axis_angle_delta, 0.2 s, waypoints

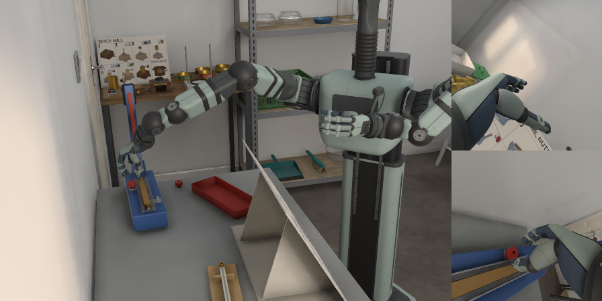R 567 -544 108, 1 -1 -100, 0 -100 1, 36, tips 13 15 105, 20 64 106, 6 64 105, -8 34 55. L 484 49 356, 37 -91 17, -91 -39 -10, 81, tips 13 10 103, 18 -89 104, 3 -89 105, -11 -90 102. Base. Camera 1606 509 755, -77 -52 -37, -54 84 -4

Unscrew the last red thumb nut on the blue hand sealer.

right position: 0.1 -0.1 -1.0; rotation: -0.12 0.18 0.98 0.2; gripper: 2.9; thumb: 0.0 0.6 0.0; index: -0.1 -0.3 0.0; middle: 0.0 -0.1 0.0; ring: 0.0 0.0 -0.1
left position: 0.1 0.0 -0.1
base: 0.0 0.0 0.0
